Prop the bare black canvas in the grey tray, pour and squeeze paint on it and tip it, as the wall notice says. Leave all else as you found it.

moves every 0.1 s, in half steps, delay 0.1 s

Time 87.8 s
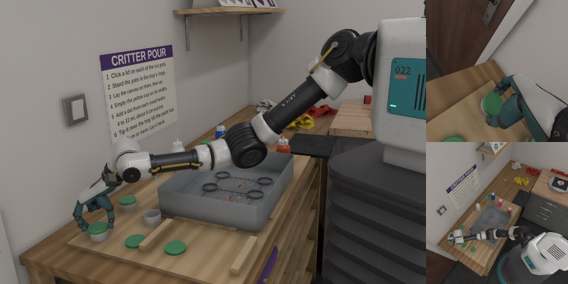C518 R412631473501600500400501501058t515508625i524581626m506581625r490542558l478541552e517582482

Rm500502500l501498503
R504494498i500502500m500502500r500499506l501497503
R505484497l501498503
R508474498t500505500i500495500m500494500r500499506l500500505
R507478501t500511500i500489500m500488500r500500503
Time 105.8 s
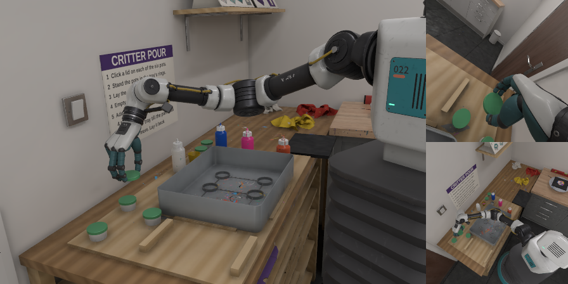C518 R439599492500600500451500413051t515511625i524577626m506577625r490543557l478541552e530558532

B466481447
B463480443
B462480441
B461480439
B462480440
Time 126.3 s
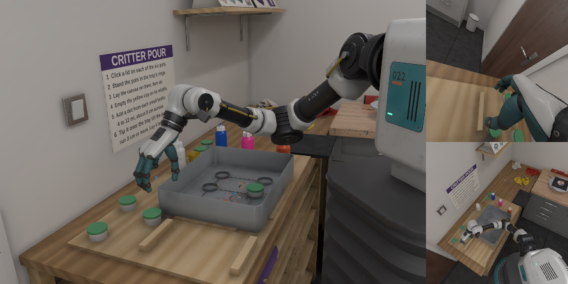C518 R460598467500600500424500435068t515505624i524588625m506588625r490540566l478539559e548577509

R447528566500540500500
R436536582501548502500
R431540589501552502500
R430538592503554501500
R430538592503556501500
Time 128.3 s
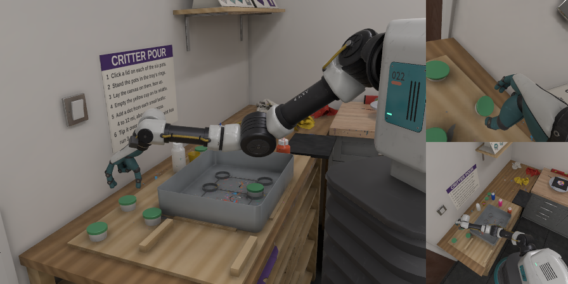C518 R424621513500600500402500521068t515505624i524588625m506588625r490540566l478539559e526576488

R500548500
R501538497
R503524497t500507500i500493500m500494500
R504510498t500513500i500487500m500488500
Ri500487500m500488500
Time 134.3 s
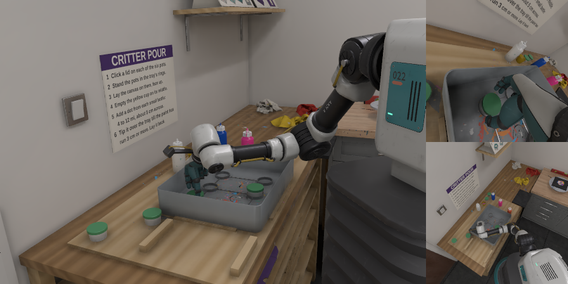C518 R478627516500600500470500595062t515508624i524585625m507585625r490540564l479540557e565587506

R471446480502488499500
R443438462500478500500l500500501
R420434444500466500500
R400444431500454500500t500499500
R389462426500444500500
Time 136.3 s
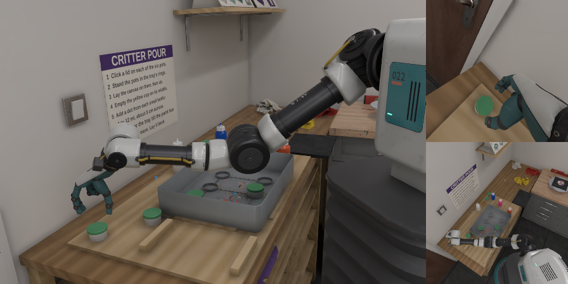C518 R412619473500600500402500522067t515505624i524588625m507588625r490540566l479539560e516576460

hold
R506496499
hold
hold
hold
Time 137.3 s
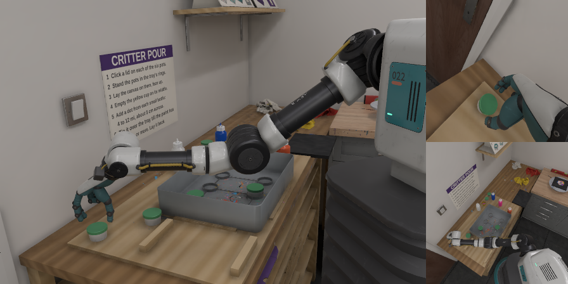C518 R412627473501600500402501522067t515505624i524588625m507588625r490540566l479539560e516576459

R504524498
R504510498
hold
R504496498
Rt500507500i500494500m500494500
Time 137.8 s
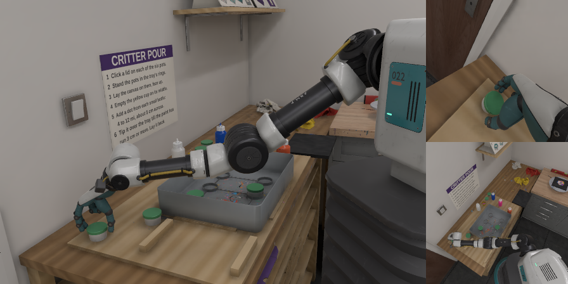C518 R412633473500600500402500522067t515505624i524588625m507588625r490540566l479539560e515575458

Rt500513500i500488500m500488500
Ri500488500m500488500
Rt500501500i499500500m499500500
Rt500504500i499501500m500501500l500500499
Rt500509499i499499500m500499499r500500497l500500497
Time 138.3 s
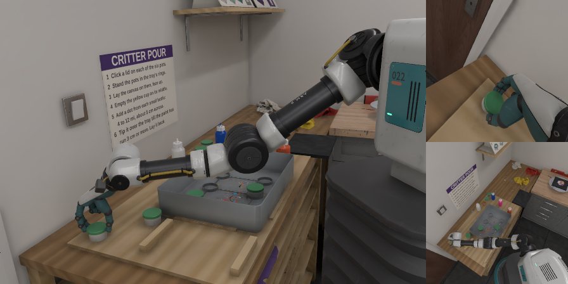C518 R412633473500600500402500522052t515512625i524580626m507579626r490540566l479539560e515575458

R504492500t500511499i500495500m500495499l501500497
R505470502r500500497
R507442506t501510499i500492499m500492499r500500497l501501497
R512414517501506502500t501511499
R519406527500510500500r500500497
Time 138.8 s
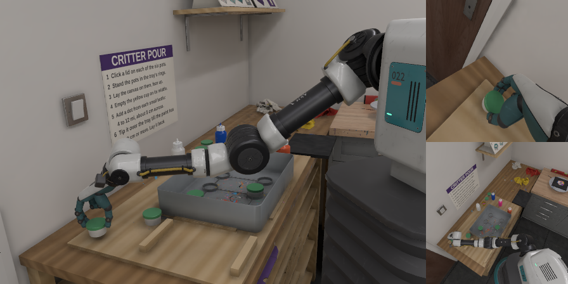C518 R413626474500600500403500523050t515514624i524580626m506580625r490540561l479540556e517577461

R519416527500510500500m500494499r500500497l500500498
R515438519500506500500
R509466509
R503484503r500501498l500501498
hold
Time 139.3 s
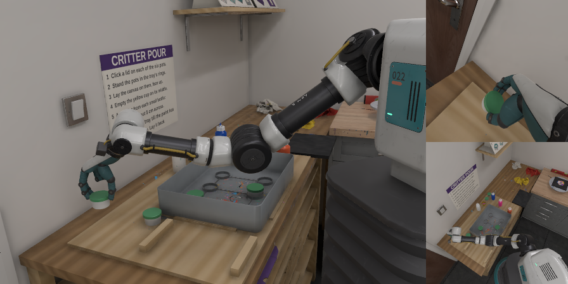C518 R415611479500600500404499528050t515514624i524580625m507579625r491540558l479540553e518577465

hold
Rr499501499l500501499 B499499500
B496495500
B492490500
Rt502512499r500502499 B487485500
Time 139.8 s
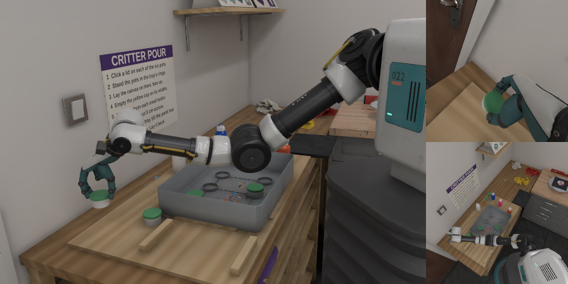C518 R416611480500600501404500528050t515514624i524580625m507579625r490541556l478542551e518577466

B482481500
B479476500
B476473499
B474470499
B472468500
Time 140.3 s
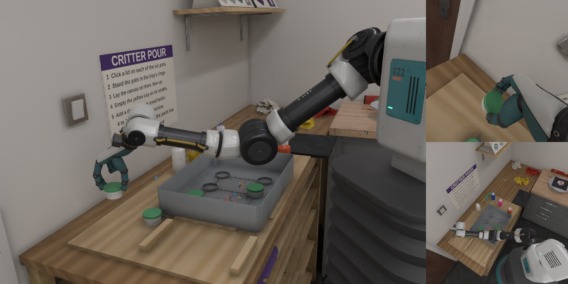C518 R422611494500600501404500528050t516514625i524580625m507579625r490543556l478542551e525578479

B471467500
B470467500
B470467499
B472468499
B474470500
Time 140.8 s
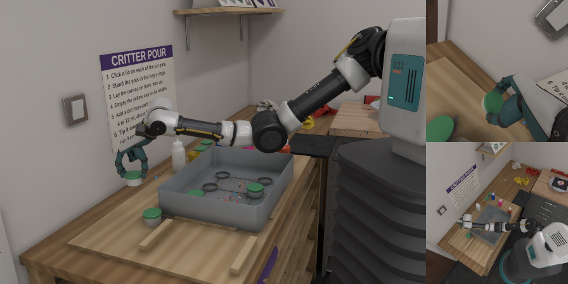C518 R433611515500600500404500528050t516514625i524580625m507579625r490543556l478542551e535577500

B476473500
Rt500513498 B479476500
B482480500
B487485500
B491490499
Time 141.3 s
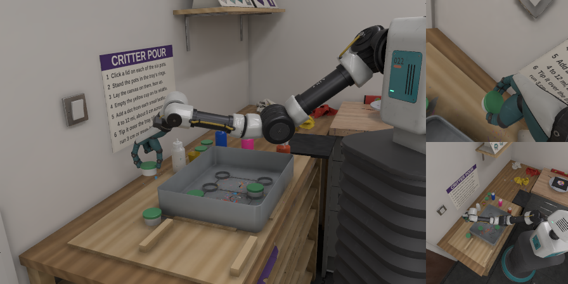C518 R441611532500600500404500528050t516514624i524580625m507579625r490543556l478542551e543577517

B496495500
hold
hold
hold
hold
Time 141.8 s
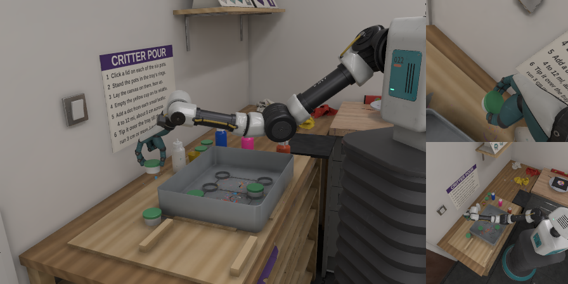C518 R443611534500600501404500528050t516514624i524580625m507579625r490543556l478542551e545577520

hold
hold
hold
hold
R508494498
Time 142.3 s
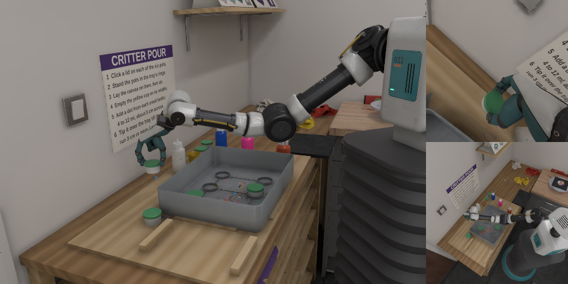C518 R443611535500600500404500529050t516514624i524580625m507579625r490543556l478542551e545577520

R532488503500502500500
R562482507500504500500
R595476509500508500500
R613474512500510500500
R627480514500512500500
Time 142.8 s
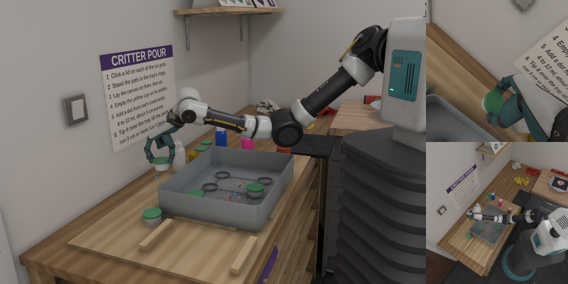C518 R456608537499600501405499532050t516514624i524580625m507579625r490543556l478542551e558588529

R629492513499512498500
R624520511499510498500
R608544510499508498500
R580554507499506498500
R550546503499504498500
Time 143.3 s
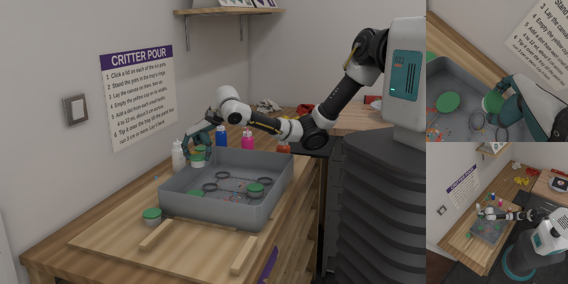C518 R485613540499600501409499540050t516514624i524580625m507579625r490543556l478542551e583594547

R524528500
hold
hold
hold
hold
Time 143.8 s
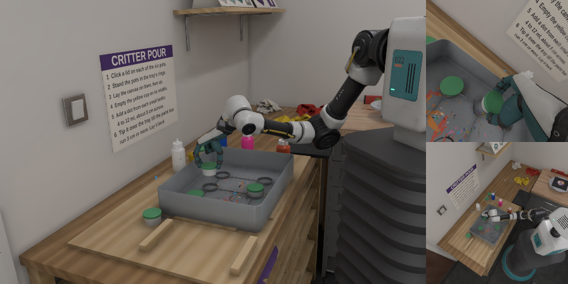C518 R490618541500600500409500541050t516514624i524580625m507579625r490543556l478542551e587595548

hold
hold
R499496498
hold
hold
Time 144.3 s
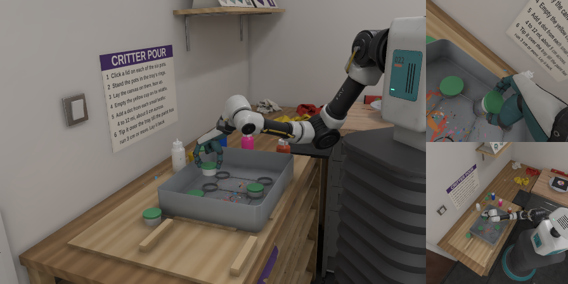C518 R490618541500600500409500541050t516514624i524580625m507579625r490543556l478542551e587595548

hold
R502520499
R502542499
R502552499
R502544499
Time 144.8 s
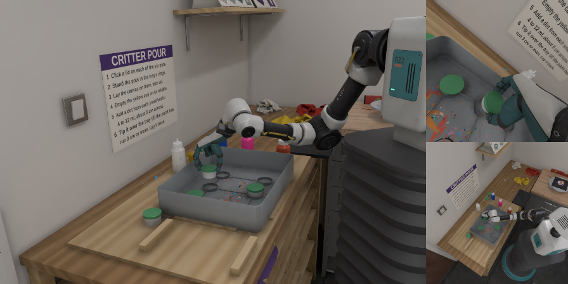C518 R490623541500600500409500541050t516514624i524580625m507579625r490543556l478542551e589597546

R502534499
R501524497
R499516498
R499512498
R501506497
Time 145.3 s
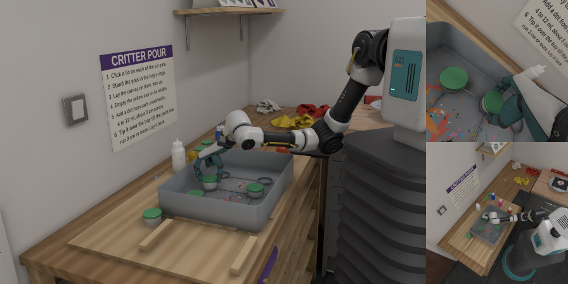C518 R490631541500600500409500541050t516514624i524580625m507579625r490543556l478542551e590598544

R501500497
hold
hold
Rt500506500i499497500m500497500
Rt501500500i500499500m500499500
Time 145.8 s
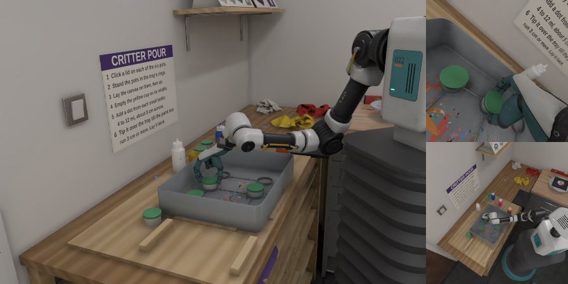C518 R490632541500600500409500541050t516514624i524580625m507579625r490543556l478542551e591598543

Rt500498500i500502500m500502500
Rt500496500i500504500m500504500
Rt499495500i500506500m500506500r500499502l500499501
Ri500504500r500497503l501497503
Rt499498500r500498506l500499504
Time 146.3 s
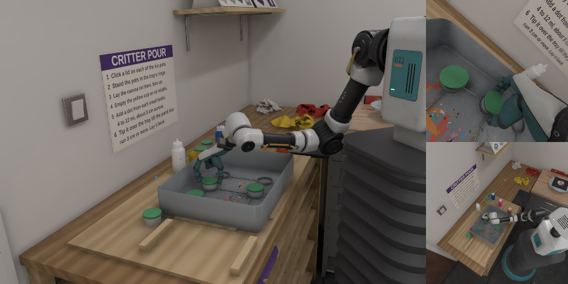C518 R490632541500600500409500541058t516510624i524584625m507583626r490543556l478542551e591598543

Rr500499504l500499503
R501488497r500500503l500501504
R501472497r500501504l501499504
R501460497l501499504
R500458500r500500502
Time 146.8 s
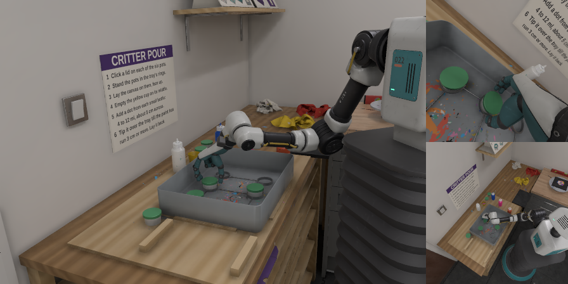C518 R490630541500600500409500541063t515508624i524586625m507586626r490541562l478540557e590598544

R492456488500498500500t500497500i500503500m500503500r500500502
R478452471500492500500r500499501
R459442448500486500500t500498500r500499501
R443430429500480500500
R430426415500476500500
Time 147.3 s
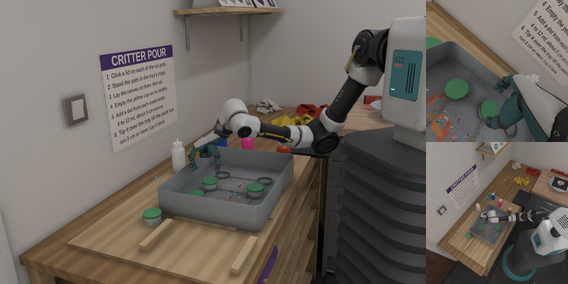C518 R486618536500600500407500537068t515505624i524588625m507588626r490540565l479539559e583597541

R424434407500470500500
R420452402500466500500
R417470400500464500500
R417486400500462500500
R418496397500460500500
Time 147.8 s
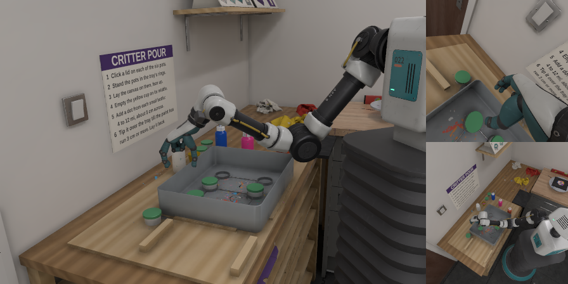C518 R466605513500600500401500512068t515505624i524588625m507588626r490540566l479539559e561593516

R423518403499462503500
R433550416499468503500
R455570439499478503500
R479566468499488503500
R496546491
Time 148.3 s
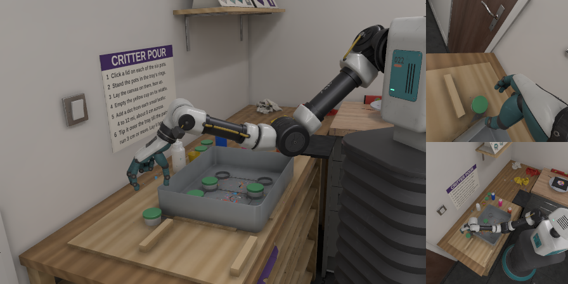C518 R448613491501600500402501482068t515505624i524589625m507589626r490540566l479539559e549582500

R503524501
hold
hold
hold
hold
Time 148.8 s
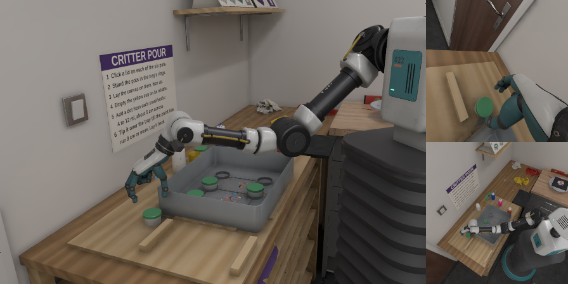C518 R447619490500600500402500480068t515505624i524589625m507589626r490540566l479539559e549583500

hold
R504496500
hold
hold
hold
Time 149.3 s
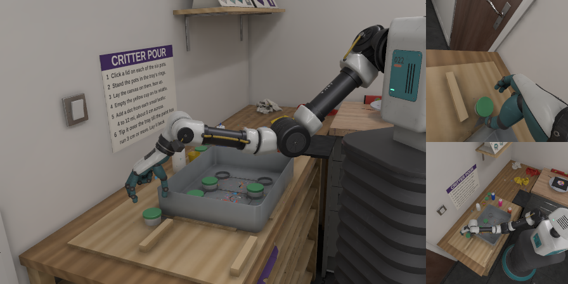C518 R447619490500600500402500480068t515505624i524589625m507589626r490540566l479539559e549583500

R503518501
R505540502
R505554502
R504548500
R504538498
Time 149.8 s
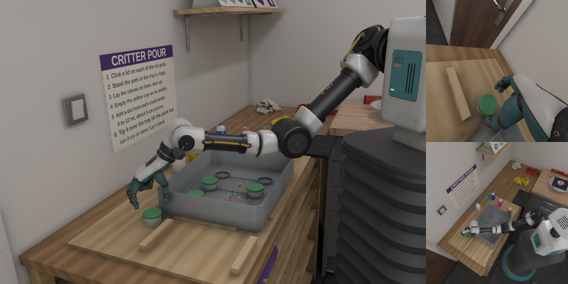C518 R447626491500600500402500480068t515505624i524589625m507589626r490540566l479539559e550584500

R504526498t500506500i500494500m500494500
R502512499t500512500i500488500m500488500
Ri500488500m500488500
Rt500505500i500494500m500493500
Ri499500500m500501500
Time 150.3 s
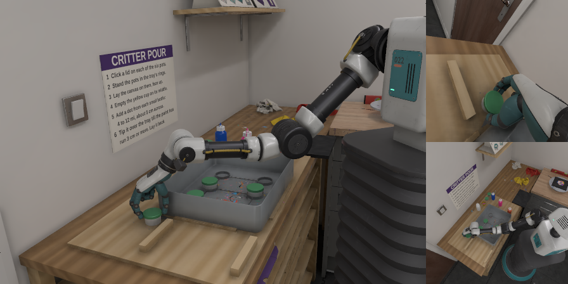C518 R447633491500600500402500480051t515513625i524579626m507579626r490540566l479539559e551584500

R504494498502500499500t501508499i499499500m500500499r500500498l500501498
R504490498t501512499i499497500m500498499r500500497l501500497
R503468497500500500500t501510499m500496499
R501438497t500511499i499492499m499493499r500500497l501500498
R502402499i499491499m499492499r500500497l500500498
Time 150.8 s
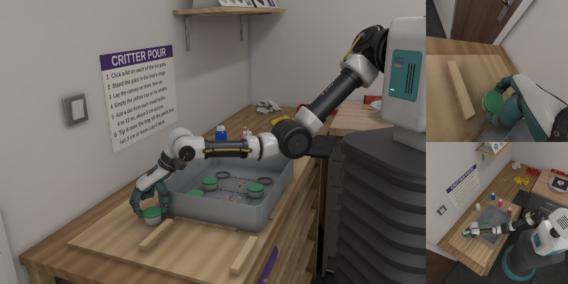C518 R448631491500600500402500480051t515515624i524581626m507580625r490540563l479539557e551584500

R509380500500498500500l500500498
R541384503500492500500r500500497l500500498
R576404507500484500500
R611442511499476498500t500512498i500493499m501495498r500501497l500501498
R629472513501470497500
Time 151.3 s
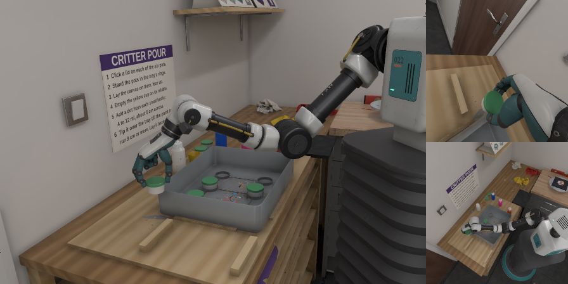C518 R454606492499600500403499476050t515514625i523579626m506578626r491540559l479539554e552586503

R641496515501468497500
R643506514499470498500i499494500r499501499l500501499
R640520513499472498500
R637532512499476498500
R631548512501480497500t501512499m499495500r500501499l500501499
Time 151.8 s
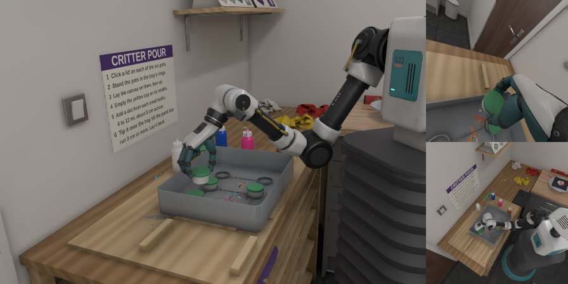C518 R487604496499600500412499453050t514514624i524579626m507579625r490541557l478541552e573600518

R620556511499486498500
R596554509499490498500
R568540504499494498500
R535520499499496498500
R513508499
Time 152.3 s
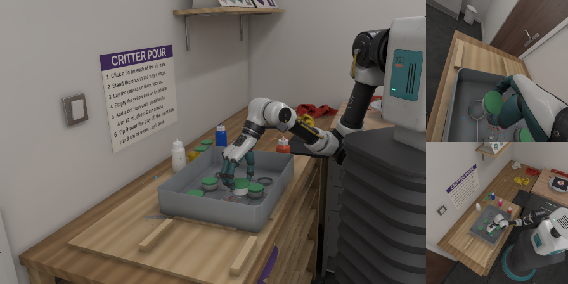C518 R514616499499600500418499443050t514514624i524580626m506579626r490542556l478542551e601604534

R501500497
hold
hold
hold
hold
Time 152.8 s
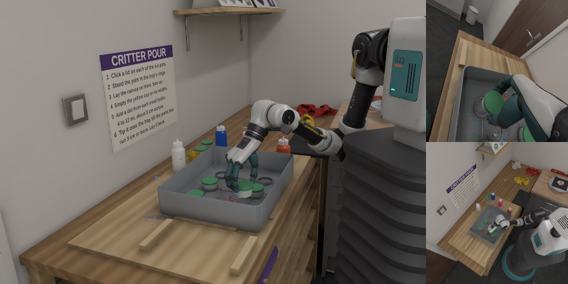C518 R516618499500600500418500442050t514514624i524580626m506579626r490542556l478542551e603604535

R498498496
hold
R498498496
hold
hold
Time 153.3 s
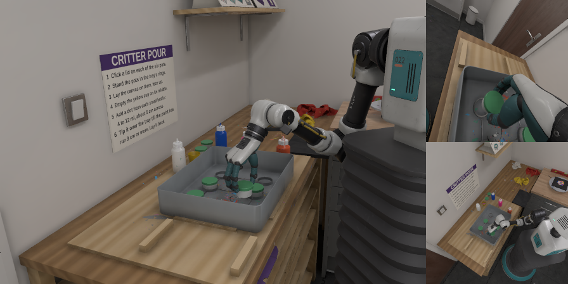C518 R515618499500600500418500442050t514514624i524580626m506579626r490542556l478542551e602604534

R499522498
R499544498
R499552498
R499544498
R499534498
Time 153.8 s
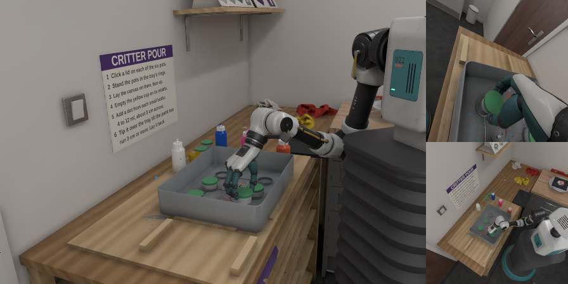C518 R515625499500600500418500442050t514514624i524580626m506579626r490542556l478542551e605605533

R501524497
R501516497
R501514497
hold
hold
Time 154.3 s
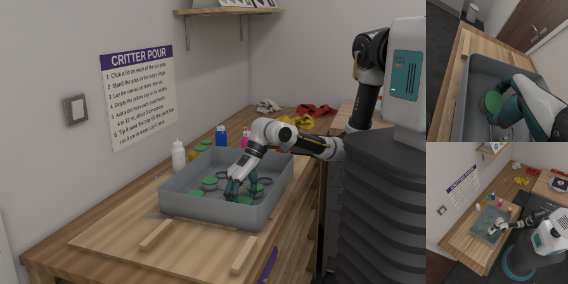C518 R515632499500600500418500442050t514514624i524580626m506579626r490542556l478542551e608605531

hold
Rt501509499i500495499m500496499r500501500
Rt500503500i500498500m500499500
Rt500499500i500501500m500501500r500499500
Rt500497500i500503500m500503500r500499500
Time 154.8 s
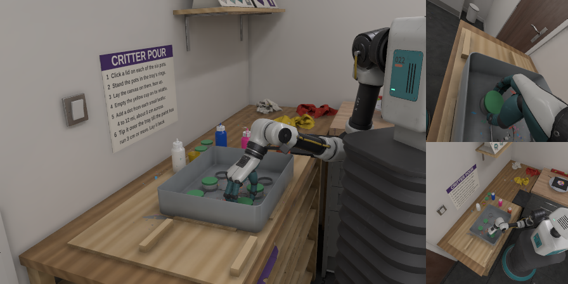C518 R515632499500600500418500442051t514513624i524580626m506579626r490543556l478542551e608605531

Rt500495500i500505500m500505500
Rt500495500i500506500m500506500r500500503l500498504
Rt501497500i500503500m500504500r500499504l500499503
Rr500499508l501498506
R499496498l500500503
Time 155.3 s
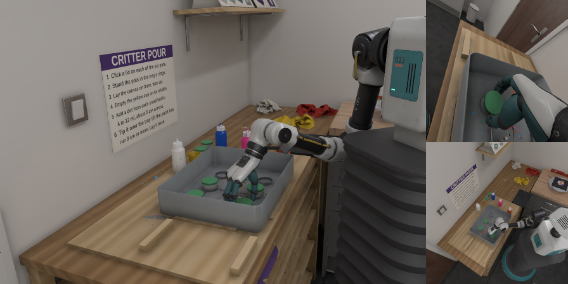C518 R515632499500600500418500442063t514508624i524586626m506585626r490541559l478540554e608605531

R499480498l500500503
R501464497r500500502l500500502
R501458497r500500502
R498462501t500497500i500503499m500503499
R480462518500506500500l501500501
